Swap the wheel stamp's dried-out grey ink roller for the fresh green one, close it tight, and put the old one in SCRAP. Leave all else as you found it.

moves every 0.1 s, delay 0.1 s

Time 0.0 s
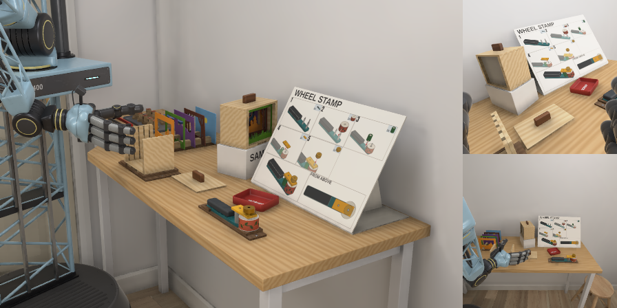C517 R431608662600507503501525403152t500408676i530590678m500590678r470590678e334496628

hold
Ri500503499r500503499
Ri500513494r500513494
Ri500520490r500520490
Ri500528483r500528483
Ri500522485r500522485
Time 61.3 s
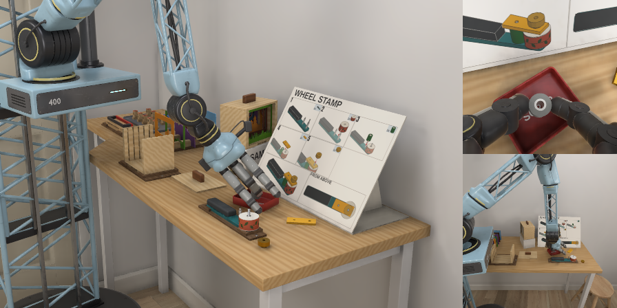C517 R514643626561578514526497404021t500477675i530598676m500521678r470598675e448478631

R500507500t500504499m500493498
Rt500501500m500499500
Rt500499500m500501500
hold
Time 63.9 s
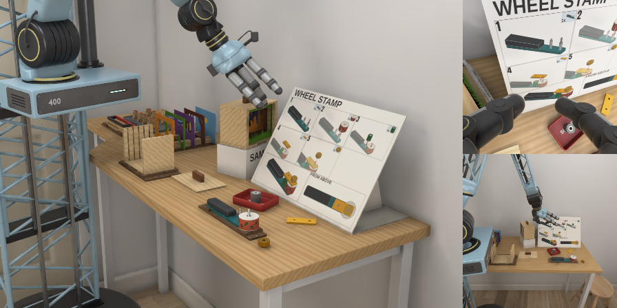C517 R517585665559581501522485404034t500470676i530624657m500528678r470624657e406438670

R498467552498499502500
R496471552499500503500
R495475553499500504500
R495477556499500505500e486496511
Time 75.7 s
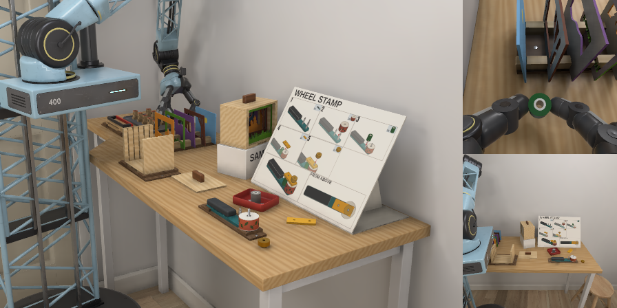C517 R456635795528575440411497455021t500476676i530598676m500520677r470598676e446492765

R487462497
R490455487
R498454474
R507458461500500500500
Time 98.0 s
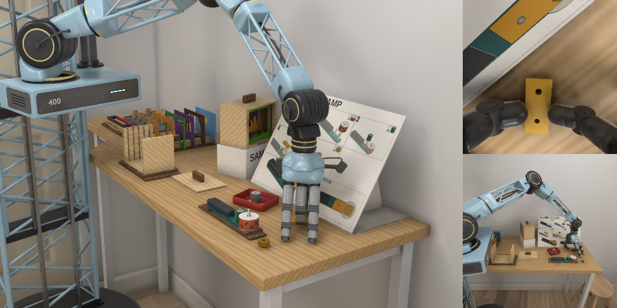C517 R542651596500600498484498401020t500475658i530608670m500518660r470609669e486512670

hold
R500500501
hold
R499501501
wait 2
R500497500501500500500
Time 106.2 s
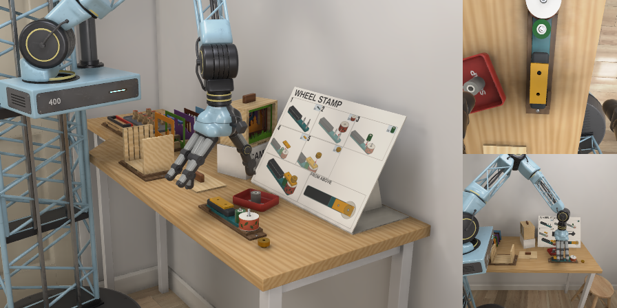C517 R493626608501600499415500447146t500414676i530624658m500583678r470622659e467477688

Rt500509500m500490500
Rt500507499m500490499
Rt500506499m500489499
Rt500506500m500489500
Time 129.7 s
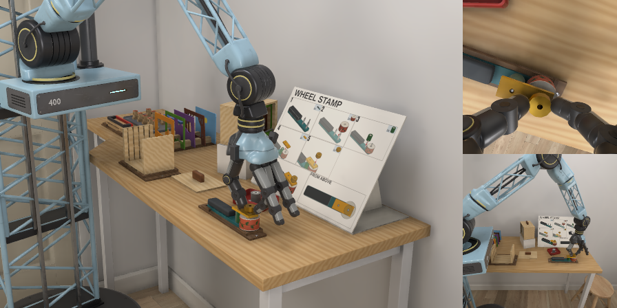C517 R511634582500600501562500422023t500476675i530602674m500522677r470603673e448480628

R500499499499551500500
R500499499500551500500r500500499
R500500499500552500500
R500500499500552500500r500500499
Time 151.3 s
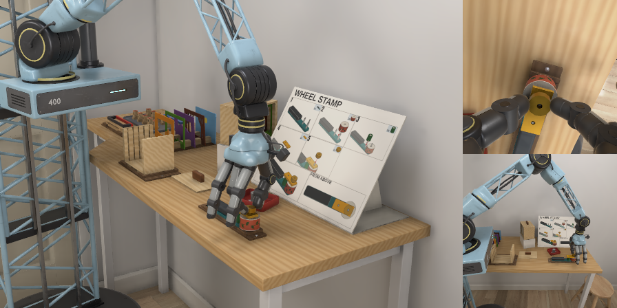C517 R511634581500600500428500431024t500476676i530595676m500523678r470595676e461483645

R499498500500462500500t500498500
R499497500500451500500m500500499
R499496499500448500500t500497500m500501499
R500496500500448500500t500496500m500503500
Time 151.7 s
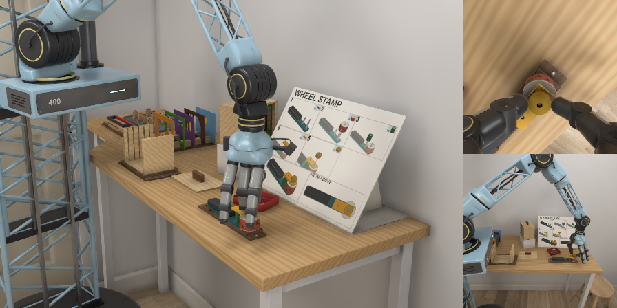C517 R511633581500600500486499401027t500474676i530596676m500524677r470595676e455480638

R499498500501448500500i500511494r500511495
R499500500501448500500i500517490m500503501r500520489
R499500500501448500500i500519489r500517490
R500499500500448500500i500516489r500516489
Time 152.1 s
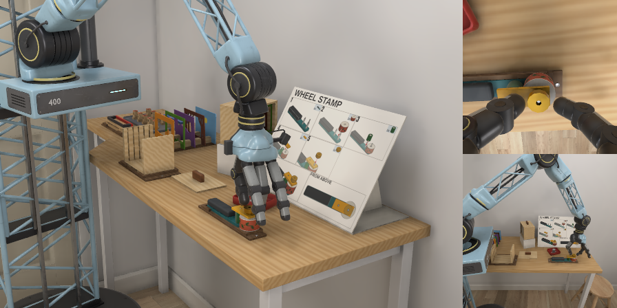C517 R511633582500600500561500421033t500470676i530612667m500527678r470611667e448479629

R500500500500449500500i500512491r500512491
R499500500501449500500i500505495r500509493
R499501500501448500500i500505496r500505496
R499502500501448500500i500505496r500503497
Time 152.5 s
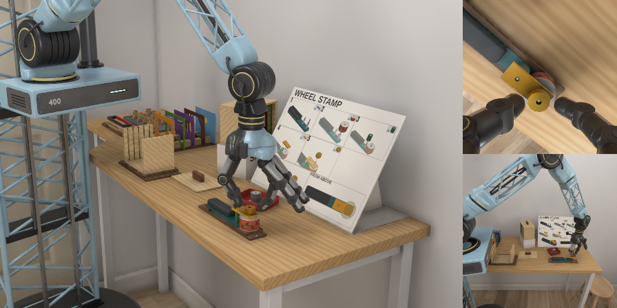C517 R510633581500600500599500489033t500470676i530619662m500527678r470623659e441480620

R500503500500450500500
R500503500500451499500t500502500m500498500
R499502500501451500500t500505500m500495500
R499502500501451500500m500494500
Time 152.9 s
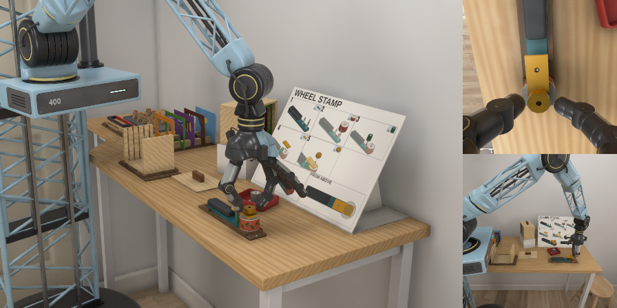C517 R510634582500600500579500561030t500472676i530624657m500525678r470624657e435483611

R500502500500466500500t500505500m500495500
R500500500500486500500t500501500m500497499
R500500500t500504499i500498502m500493498r500498502
Rt500507498i500493506m500489496r500495505
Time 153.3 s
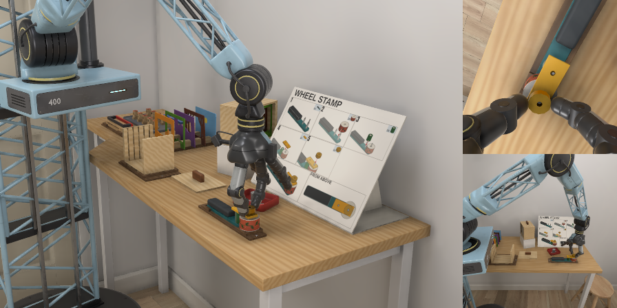C517 R510634582500600500556500583025t500474676i530624657m500522678r470624657e432485607

R500500500500502500500t500508497m500488496r500493506
R500500500500516500500i500492506m500487496r500492506
R500500500500536499500t500508498i500492506r500492506
R500500501500547500500i500492506r500492506
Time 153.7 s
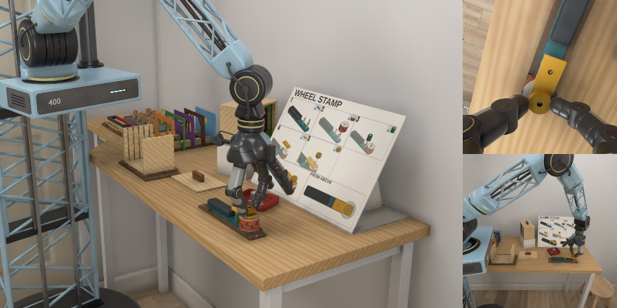C517 R510634581500600500576500565023t500476676i530615665m500522678r470615664e434484610

R500500501500550500500i500492505r500492505
R501500500500550500500i500492505r500492505
R500500500500551500500t500508497i500492505r500492505
R501500500500551500500i500492505r500492505
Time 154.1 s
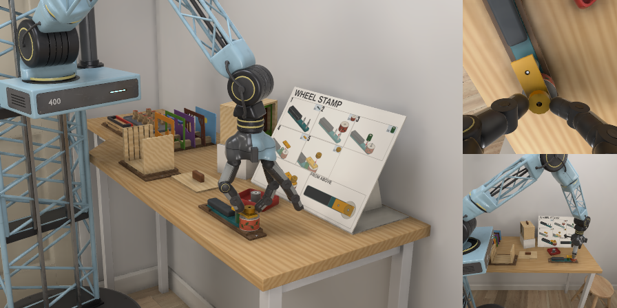C517 R510634582501600500600499494023t500475676i530605671m500521678r470606670e441481619

R501500500500552500500r500492505
R501500500500552501500i500497501r500493503
R500500500500552501500
R500501500499551500500i500499500r500497501
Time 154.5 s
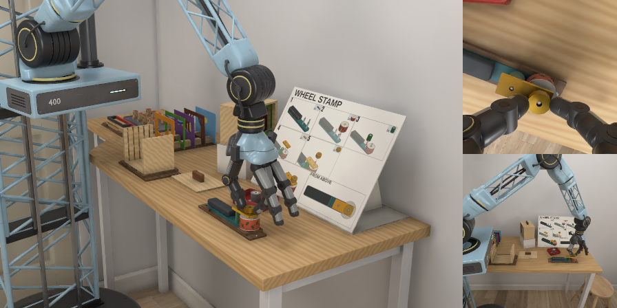C517 R511634582500600501565500424023t500475676i530599674m500521678r470597675e448480628

R500500500499551500500i500496501r500498501
R500500500500552500500
R500501499500552500500
R500500499500552500500
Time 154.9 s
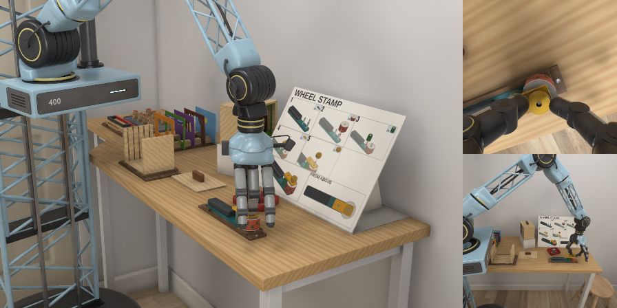C517 R510634581501600500492500400023t500475676i530595676m500521678r470595676e455481637

R501500500500551500500
R501501500499550501500
R500501500499536501500
R500500500500516500500
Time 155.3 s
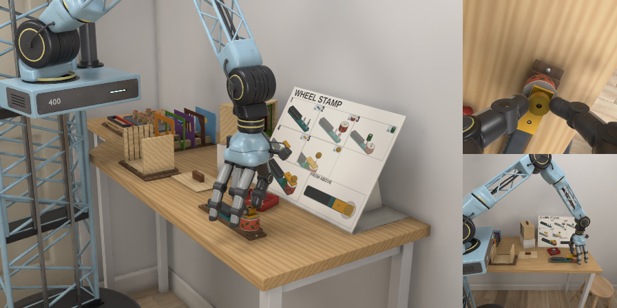C517 R511634581500600500430500429022t500476675i530595676m500521678r470595676e462483646

R499501499500503500500
hold
R500499500500500500500
hold
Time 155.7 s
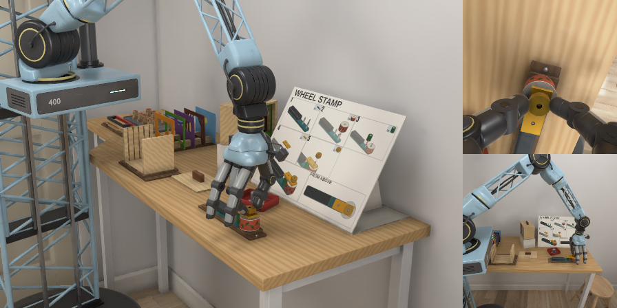C517 R511634581500600500428500431022t500476675i530595676m500521678r470595676e462483646

hold
R500500500
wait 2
Rt500505498i500499501m500491497
R500500500500497500500t500502499i500499500m500497499
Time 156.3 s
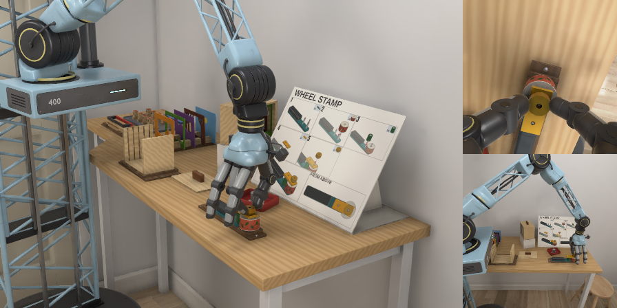C517 R510634581500600500428500431022t500476675i530595676m500521678r470595676e462483645

R499500501500484500500t500499500i500500499m500501500
R498501502499473500500i500501500
R498503502500480500500t500499500i500501500
R499505501500493500500t500503500i500529482m500493498r500529481
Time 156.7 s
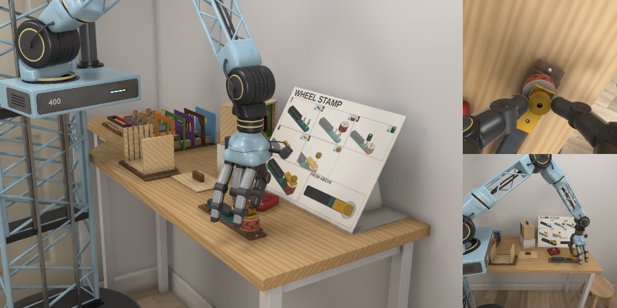C517 R510635582500600500449500414025t500474675i530596675m500523678r470595676e459482643

R500505500t500513496i500523486m500478492r500524485
Rt500523491i500511493m500465483r500512493
Rt500526489i500492505m500461480r500493504
Rt500524490i500492505m500463482r500492505
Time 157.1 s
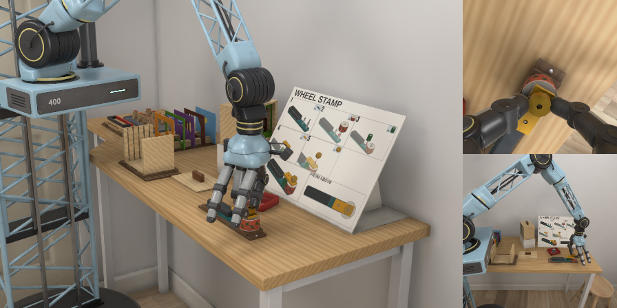C517 R510636582500600500450500413021t500476675i530613665m500521677r470613666e460482642

Ri500492505m500465483r500492505
Rt500522491i500493504r500493504
Rt500521491i500493504m500466484r500493504
Ri500493504m500467485r500493504
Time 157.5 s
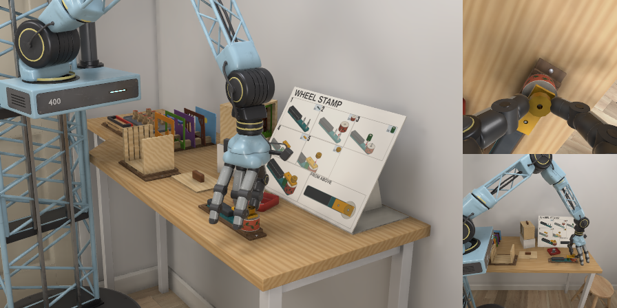C517 R510636582500600499450500414021t500476675i530604671m500521677r470604671e460482642

R500501500500501500500t500521492i500494503r500494503
R500501500500507500500i500494503r500495503
R500501500500513500500i500495503r500495503
R500501500500515500500t500520492i500496502
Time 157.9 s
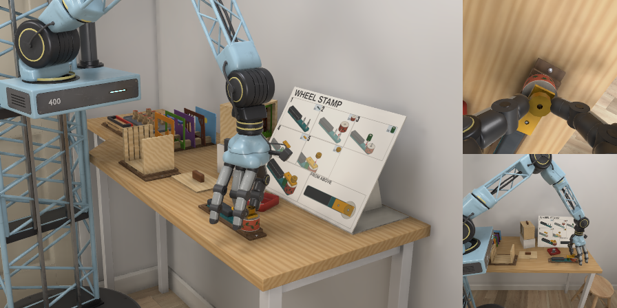C517 R510636582500600499441500419021t500477675i530597675m500521677r470597675e461483644

R500500500500516500500m500468486
R500500500500517500500r500498501
R500501500500517500500m500469486
R500500500500516500500
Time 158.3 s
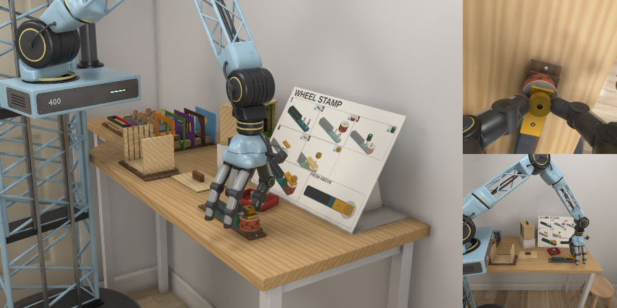C517 R510636582500600499423500436020t500477675i530594676m500520677r470595676e463484647

R500500501500516500500
R500500500500516500500
R500500500500516500500
R500500500500516500500t500519493m500470487
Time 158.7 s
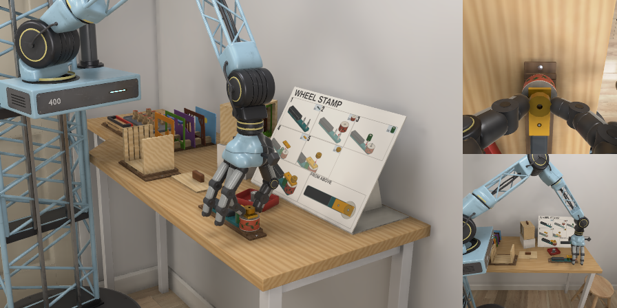C517 R510636582500600499410500455020t500477675i530594676m500520677r470595676e465485650

R500500500500516500500
R500500500500512500500
R500500500500508500500
R501500501500506499500
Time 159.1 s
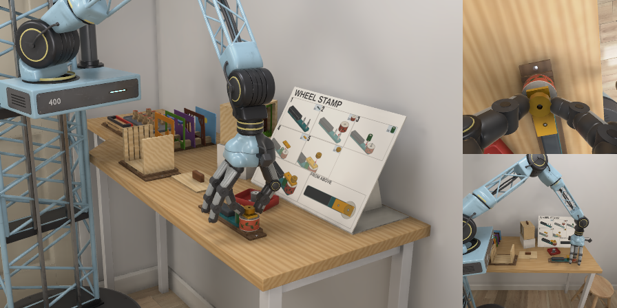C517 R510636582500600499404500472020t500477675i530594676m500521677r470594676e466486652

R501500501500506499500
R500500500500499500500t500518493m500471488
hold
hold
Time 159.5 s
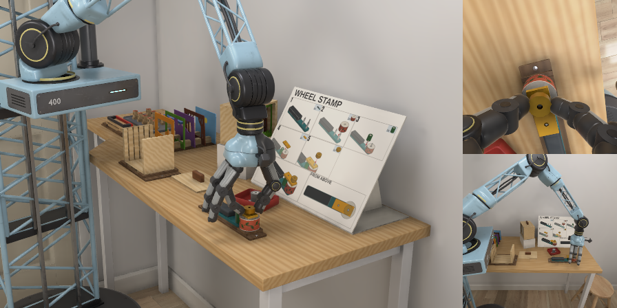C517 R510636582500600499404500473021t500477675i530594676m500521678r470594676e466486652

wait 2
Rt500512496m500480493
Rt500503499m500495499
Rt500499500m500501500
hold
Rt500499500
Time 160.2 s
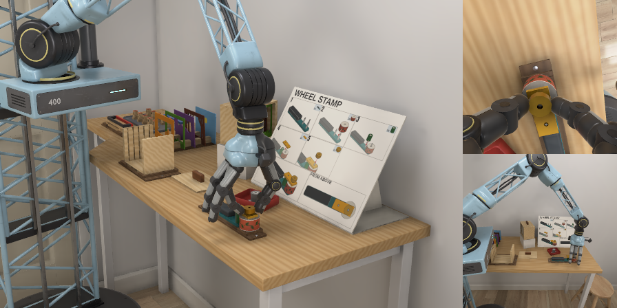C517 R510636582500600499404500473024t500475675i530594676m500523678r470594676e466486652

Rt500499500m500500499
Rt500496500i500502499m500503500r500502499
Rt500496500m500504500
hold
Ri500513493r500514492
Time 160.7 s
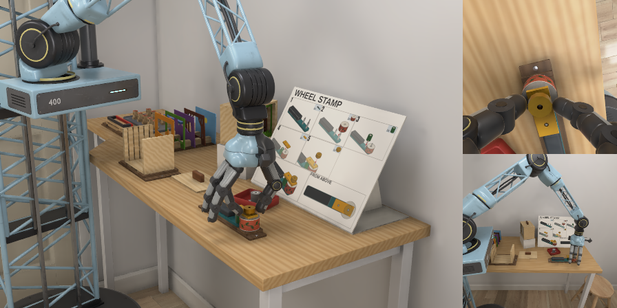C517 R510636582500600499404500473032t500471675i530596675m500526678r470596676e466486652

R499497500t500498500i500517491m500502500r500517491
R499489500t500498500i500521487m500503500r500516490
R498479501499500499500t500497500i500517489r500515489
R493471505495500494500t500495500i500511491m500505500r500512490
